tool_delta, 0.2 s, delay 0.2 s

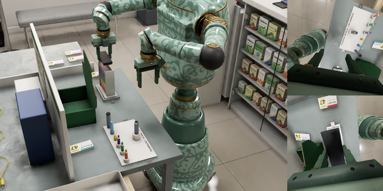R -192 806 1583, -1 100 1, 93 0 36, 46. L 24 791 1310, 0 100 0, -91 0 -42, 70. Base. Camera 1023, 0 55 84, 100 -1 0

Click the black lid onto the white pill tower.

R481504510500499498490 L500500500 B500500500
